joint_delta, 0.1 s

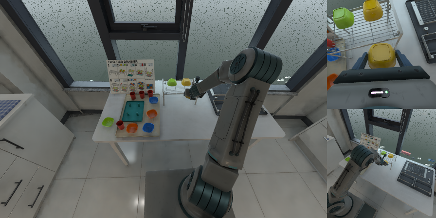R joints 31 39 27 111 52 -14 120, 671 -98 174, 65 -8 -76, -16 -99 -4, 81. Torso joints 532. Base. Camera 2 146 791, 66 -4 -75, -6 -100 0

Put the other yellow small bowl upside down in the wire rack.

R457519526463491462501498 B500500500
